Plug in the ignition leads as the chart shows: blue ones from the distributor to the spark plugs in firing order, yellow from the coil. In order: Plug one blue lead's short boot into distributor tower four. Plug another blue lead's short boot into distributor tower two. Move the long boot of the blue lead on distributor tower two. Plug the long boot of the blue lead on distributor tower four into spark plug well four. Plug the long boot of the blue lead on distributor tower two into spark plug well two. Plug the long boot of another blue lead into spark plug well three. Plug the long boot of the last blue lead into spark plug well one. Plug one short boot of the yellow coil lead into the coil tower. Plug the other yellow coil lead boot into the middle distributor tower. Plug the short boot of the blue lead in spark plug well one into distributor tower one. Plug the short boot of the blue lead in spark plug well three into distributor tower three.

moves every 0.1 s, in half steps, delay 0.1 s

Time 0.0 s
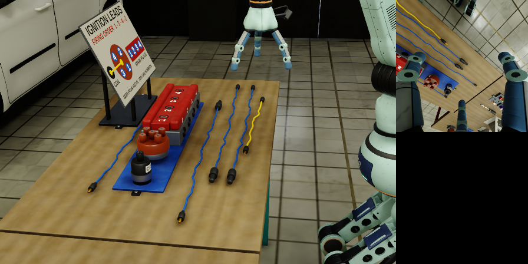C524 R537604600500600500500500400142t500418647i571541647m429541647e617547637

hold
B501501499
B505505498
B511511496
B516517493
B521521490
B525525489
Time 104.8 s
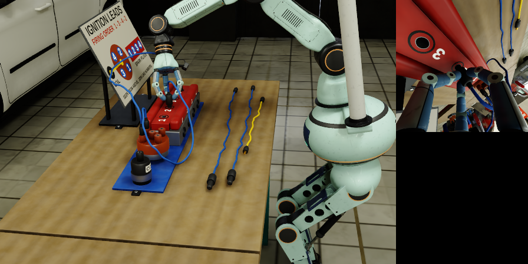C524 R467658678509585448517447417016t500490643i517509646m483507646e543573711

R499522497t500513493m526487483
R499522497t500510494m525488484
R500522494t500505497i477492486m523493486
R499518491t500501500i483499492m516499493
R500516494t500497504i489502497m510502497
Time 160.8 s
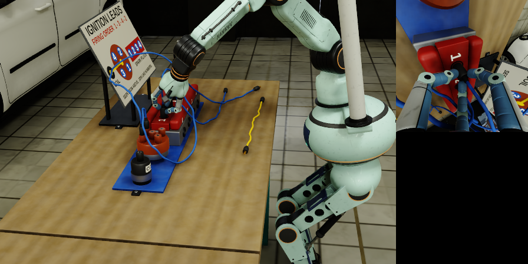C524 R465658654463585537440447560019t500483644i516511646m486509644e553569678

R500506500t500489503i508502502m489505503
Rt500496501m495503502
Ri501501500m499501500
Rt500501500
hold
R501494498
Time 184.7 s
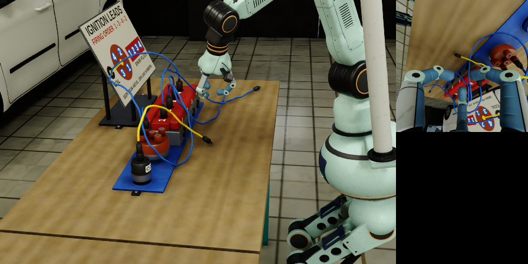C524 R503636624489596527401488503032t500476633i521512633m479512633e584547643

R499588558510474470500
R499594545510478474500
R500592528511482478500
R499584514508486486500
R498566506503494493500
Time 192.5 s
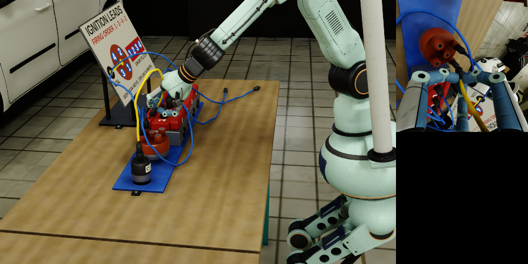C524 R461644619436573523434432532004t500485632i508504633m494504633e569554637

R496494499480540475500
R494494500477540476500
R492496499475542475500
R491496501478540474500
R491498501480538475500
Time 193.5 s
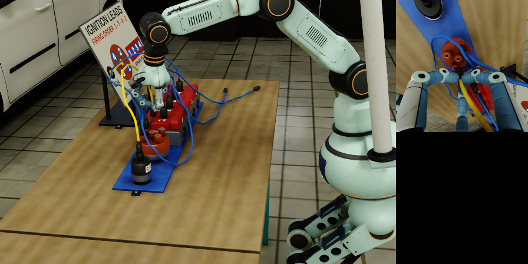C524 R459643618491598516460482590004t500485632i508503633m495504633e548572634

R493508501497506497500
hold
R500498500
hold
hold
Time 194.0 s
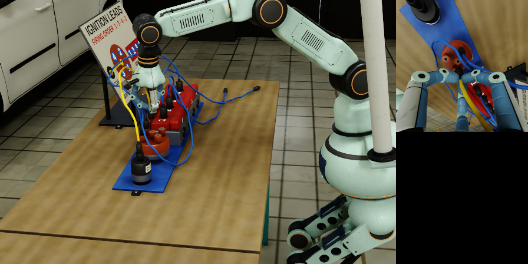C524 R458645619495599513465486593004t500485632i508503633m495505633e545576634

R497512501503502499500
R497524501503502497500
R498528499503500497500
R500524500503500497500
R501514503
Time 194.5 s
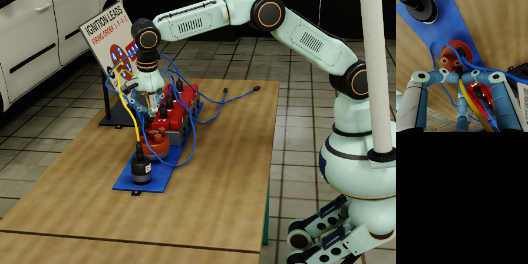C524 R457649619496599515465485592004t500485632i508503633m495504633e543578633

hold
hold
hold
hold
R501508503
R503514503
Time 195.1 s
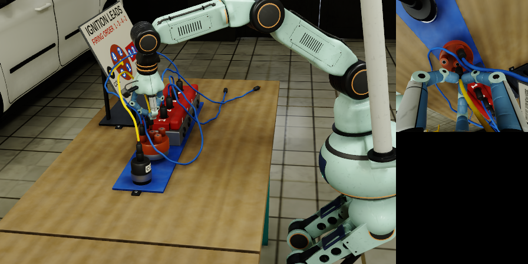C524 R457650619496599515465484592004t500485632i508503633m495504633e543578633

R501514503
R501514503
R501516503
R501516503
hold
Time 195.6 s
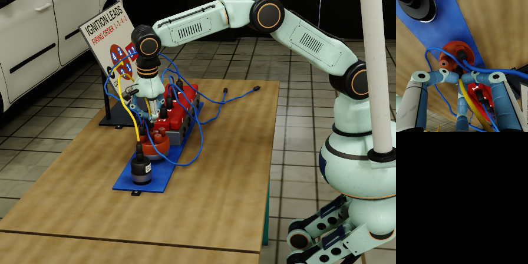C524 R457653619496599515465484592004t500485632i508503633m495504633e543579633

hold
R501506503
hold
hold
hold
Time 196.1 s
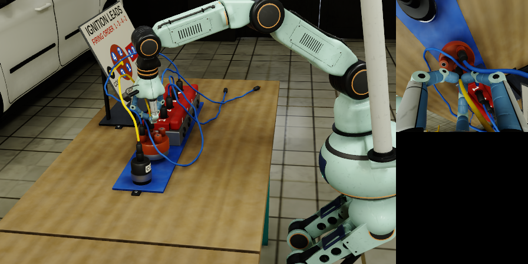C524 R457653619496599515465484592004t500485632i508503633m496505633e543579633

R501506503
R501510503
R501516503
R501520503
R501524503
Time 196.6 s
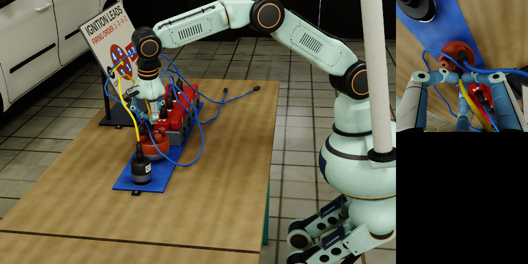C524 R457654619496599515465484592004t500485632i508503633m497506632e543579633

R501526503
R501528503
R501534503
R501538503
R501534503
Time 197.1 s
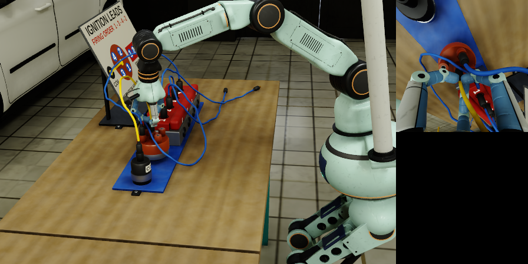C524 R457656619495599515465484592003t500485631i507502631m499506631e542579633

R502530505
R502520505
R502512505
R503504503t500511494i483494488m512487488
R503498503i483494488
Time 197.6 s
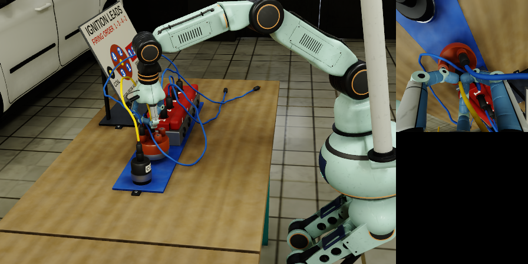C524 R457657619496599515465485592003t500485631i508501631m499506630e542579633

R503494503
Rt500512493
R501498503i483494487
Rt500513492
Rm512488487
Rt500511492i485495488m510491489
Rt500505496i495501494m499497495
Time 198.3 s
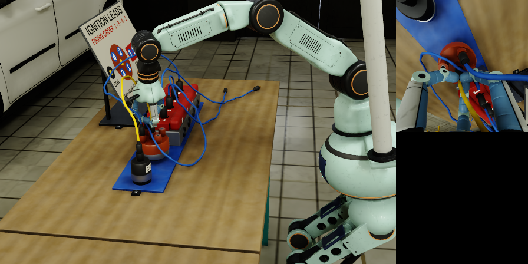C524 R457656619497599515465484592002t500485633i508500632m500505631e542579633

Rt500497499i507507499m487504500
Rt500494500i511510501m481505502
Rt500492501i513511503m480505503
Rt500495501i510511503m486503502
Rt500499500i507508501m496501500
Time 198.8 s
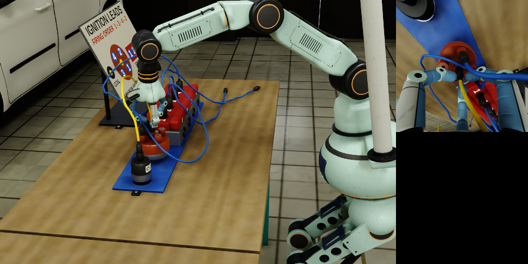C524 R458656619497599516465484592024t500479633i518508632m483510632e542579633

Ri504506501
Rm502500500
Ri500502501
R499490502i499501501
R499468502
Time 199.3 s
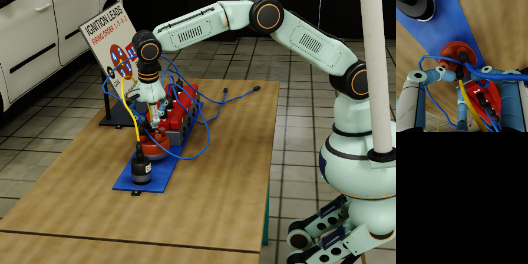C524 R458656619497599516465484592029t500479632i522514633m481511632e542579633

R506446507i498500501
R516424513i498500500
R533416526i498498500
R551416540i498497499
R563416553497496501500
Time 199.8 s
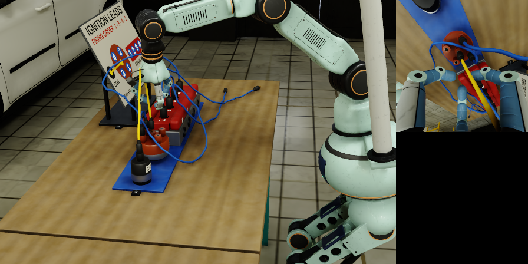C524 R463640623498599517465483592028t500479632i519513633m482511632e547573635

R576428563488490502500
R587430573478482502500
R596442577471476502500
R589472568479472498500
R585484562483468493500
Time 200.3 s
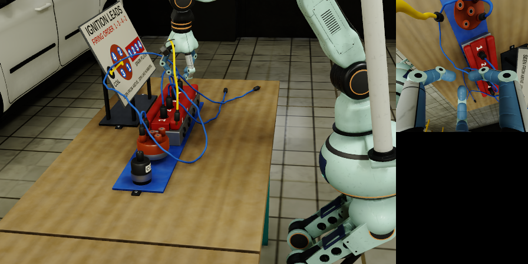C524 R485625640497599511450489586026t500479632i518511633m482511632e569554645

R585488566486466492500
R585490573487464490500
R581496578487460488500
R573502581490460487500
R569508586491458486500
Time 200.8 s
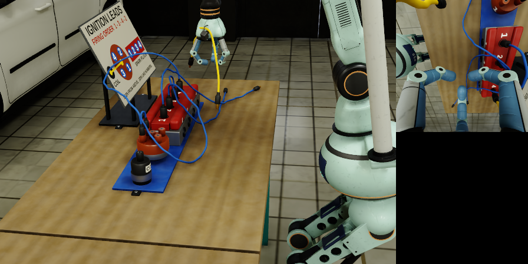C524 R507623659503600499423503564026t500479632i518511633m482511632e590545652

R563512585491456484500
R556516587493456484500
R552522592494456483500
R547524592496456483500
R545526593498454484500
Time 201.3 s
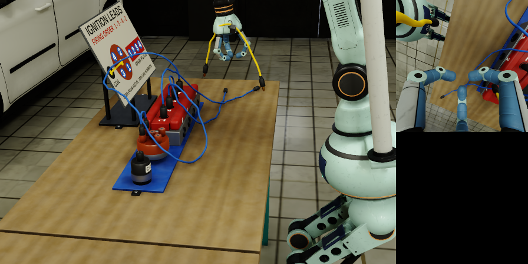C524 R524627683518598495406518528026t500479632i518511633m482511632e592544654

R544528591499454482500
R544528591501456481500
R541528592503456482500
R542532594505454483500
R539534597505454483500
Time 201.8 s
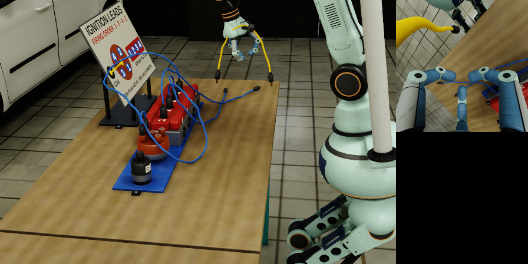C524 R537634709533594504407533487026t500479632i518511633m482511632e586546660

R535536596507456483500
R532542597509458484500
R526546597508460486500
R521550599508460486500
R513556596509462488500
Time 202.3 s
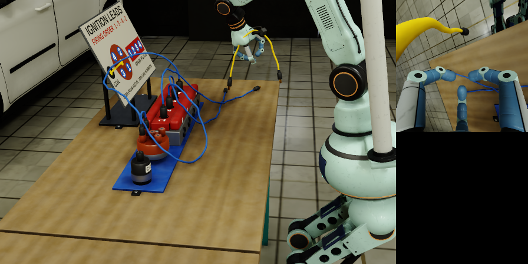C524 R546644735540589523424546455026t500479632i518511633m482511632e580550668

R506562593510464491500
R501566589510468491500
R498572581509472493500
R497576568509476495500
R499572547508482497500
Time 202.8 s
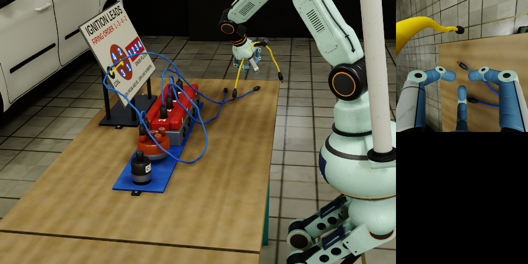C524 R547662759538583540444555438026t500479632i518511633m482511632e572558680

R499562523
R499546508
hold
hold
hold
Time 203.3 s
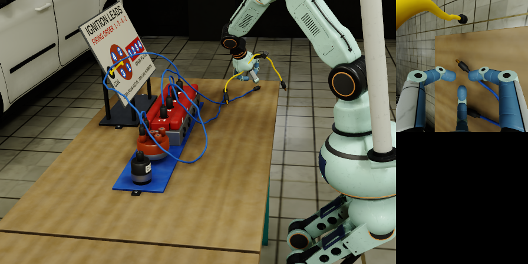C524 R547673764537582544448557437026t500479632i518511633m482511632e567564687

hold
hold
hold
hold
hold
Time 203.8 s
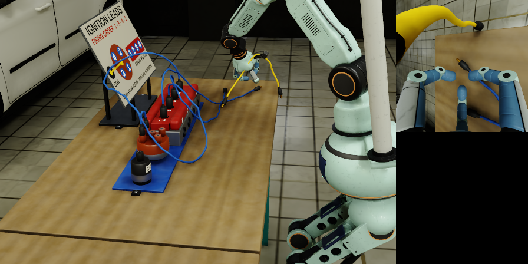C524 R547673764536582544448557437026t500479632i518511633m482511632e567564687

hold
hold
hold
hold
hold
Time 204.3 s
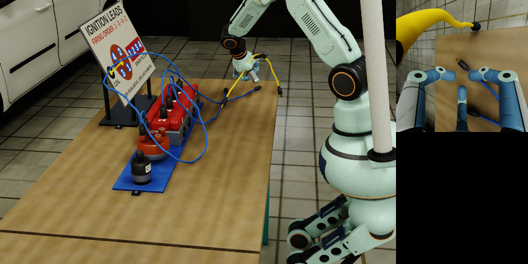C524 R547673764537582544448557437026t500479632i518511633m482511632e567564686

hold
hold
hold
hold
hold
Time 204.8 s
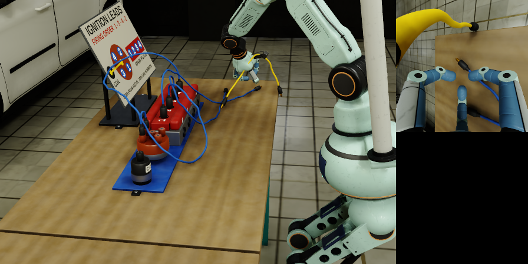C524 R547673764537582544448557437026t500479632i518511633m482511632e567564686

hold
hold
R497496480478506502500
R491490458457514506500
R486484449449516508500
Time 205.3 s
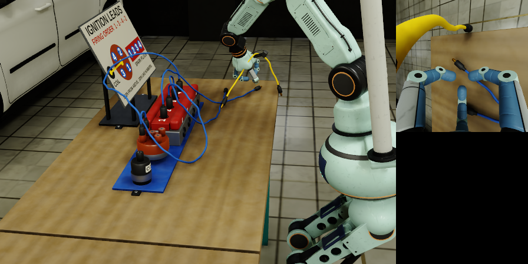C524 R547673761537586534445550433026t500479632i518511633m482511632e567564687

R483480450452514507500
R484476455459512505500
R482474458466510504500
R483472467475506503500
R483472472485502500500
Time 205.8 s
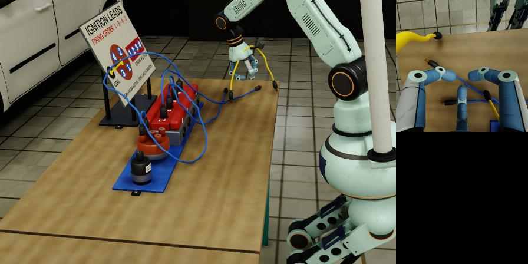C524 R542667748534594497435521427026t500479632i518511633m482511632e568565690

R484472465492500499500
R483472452497498497500
R480472438497498497500
R480474427497496497500
R480480421
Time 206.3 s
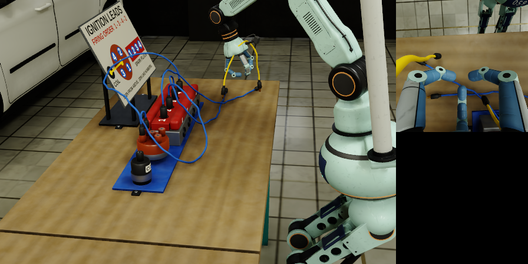C524 R537659735536593493437518425026t500479632i518511633m482511632e569562684

R481486419501498498500
R481492419
R483496418498498499500
R483498413
R484498410498498499500
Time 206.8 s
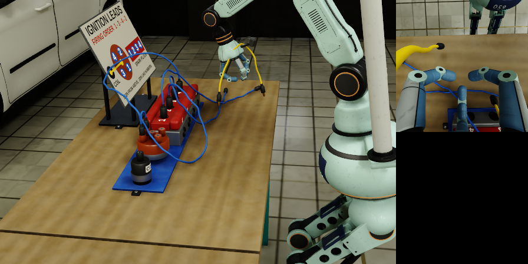C524 R532656712537593494439519423026t500479632i518511633m482511632e571556673

R485498408
R487498404498498499500
R487498404
R487498402
R488498400
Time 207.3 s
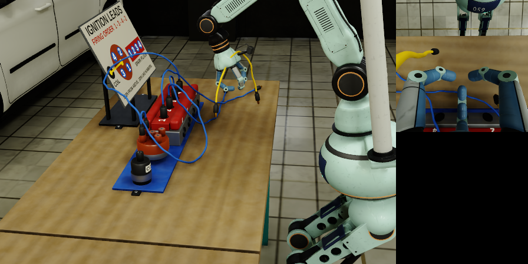C524 R528656683538592495440520422026t500479632i518511633m482511632e574552661

R488498400
R489500403497498501500
R488500405
R488500405
R490500406
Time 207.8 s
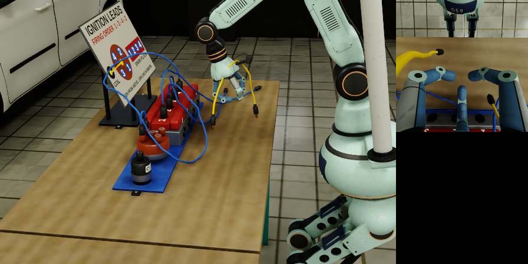C524 R525656659537593495441519421026t500479632i518511633m482511632e575551655

R491502404
R489502403
R489502403
R490502401
R491502404
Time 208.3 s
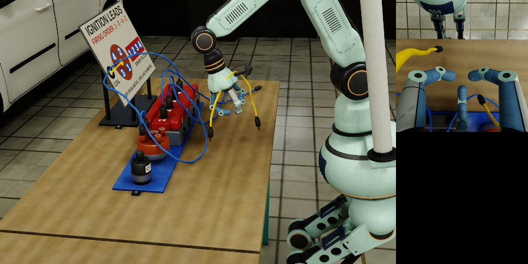C524 R522656632537593495441519421026t500479632i518511633m482511632e573552648

R491502404499502502500
R491504408
R491504410
R493504415
R495504421
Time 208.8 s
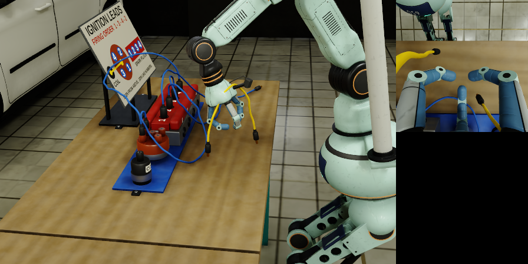C524 R520657606537593495441519422026t500479632i518511633m482511632e568555639

R496504429499500502500
R494504433
R494502439
R497504443499500502500
R498504445499500504500
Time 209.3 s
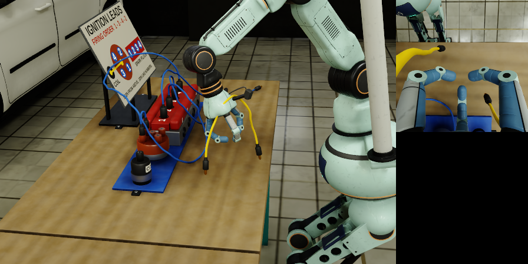C524 R519658588536593496441519422026t500479632i518511633m482511632e563559631

R497504447
R497502449499500502500
R496504451499500502500
R496504457499500504500
R496504462
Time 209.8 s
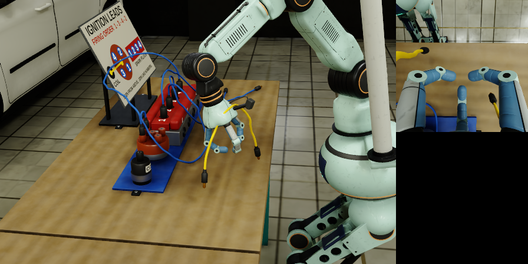C524 R518659573534594495440518422026t500479632i518511633m482511632e561563623

R497504464500500504500
R496506468
R499502482
R500500494
hold
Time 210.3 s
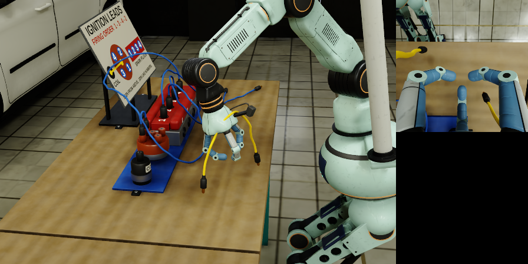C524 R517660566531595496440516422026t500479632i518511633m482511632e560566619

hold
hold
hold
hold
hold
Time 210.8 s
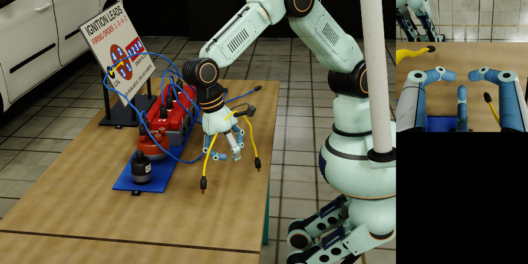C524 R517660566531595496440516422026t500479632i518511633m482511632e560566619

hold
hold
hold
hold
hold
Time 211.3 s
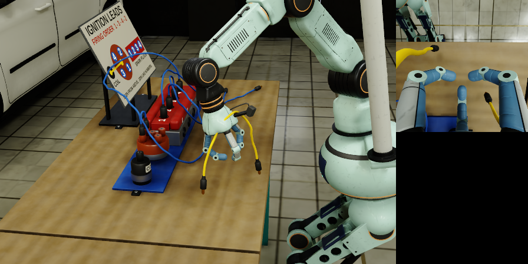C524 R517660566531595496440516422026t500479632i518511633m482511632e560566619

hold
hold
hold
hold
hold
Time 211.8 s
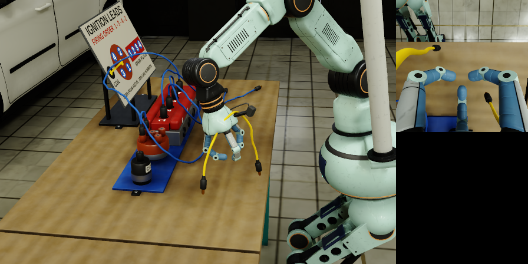C524 R517660566531595496440516422026t500479632i518511633m482511632e560566619

hold
hold
hold
R497496497491486505500
R497492492486470509500
R497490490486464509500
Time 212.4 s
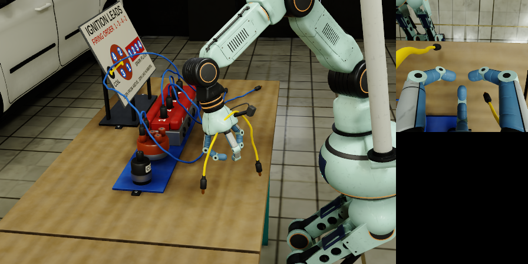C524 R517660566530595495443513419026t500479632i518511633m482511632e560565619

R500494489487464510500
R502496490489464511500
R504498491494464510500
R506504485498462510500
R507508481500460511500
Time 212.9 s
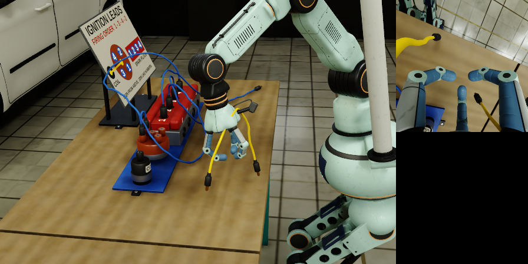C524 R517659563523597494474500404026t500479632i518511633m482511632e563563619

R509514478501464513500
R504520478503466514500
R492522482501474513500
R478524489499482513500
R468524494499486514500
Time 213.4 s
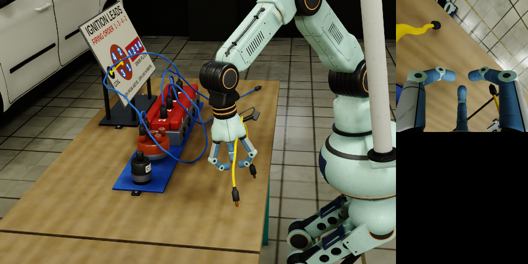C524 R517663558513599501506500400026t500479632i518511633m482511632e564564614

R457526494498488516500
R454524492498494516500
R451522493497498518500
R448522494496500520500
R446518496496502522500
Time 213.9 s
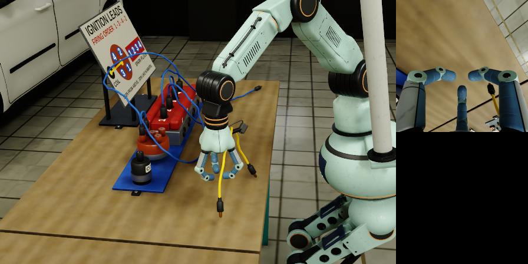C524 R505670556498600500515500401026t500479632i518511633m482511632e561568612

R441516496495504524500
R439514495494506526500
R439510497495506528500
R439506497494506530500
R439506497494508532500
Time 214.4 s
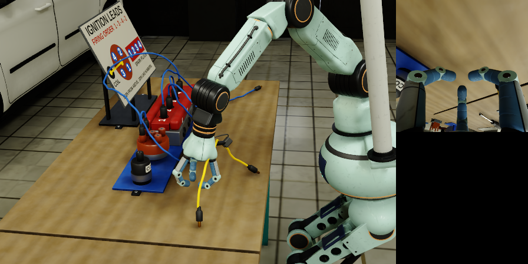C524 R488674554476597496512499401026t500479632i518511633m482511632e558571610

R441504498493508534500
R441498496490508535500
R443494497490508537500
R444492499489508539500
R445488497488508540500
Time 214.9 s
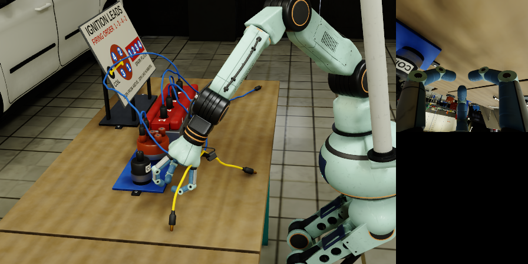C524 R471674553448585492506494400026t500479632i518511633m482511632e557574610

R449486499486508540500
R452482500486508540500
R459478501486508540500
R461476500486506542500
R468474500483506543500
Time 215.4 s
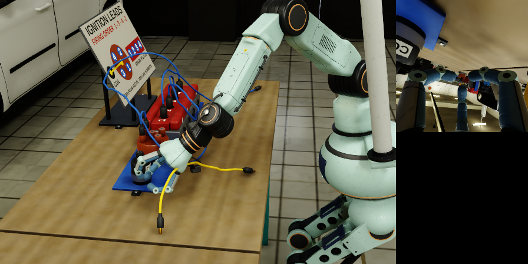C524 R457669553421560488503484401026t500479632i518511633m482511632e555576608

R471472502480504544500
R476470501480504544500
R480472503483504543500
R481474503485502537500
R481478503487502532500
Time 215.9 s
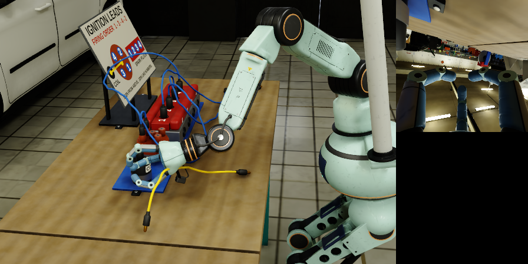C524 R449661553404523485508470405026t500479632i518511633m482511632e551583606

R477480504493502523500
R472482500496500516500
R470480499498500510500
R470478499499500508500
R479480498
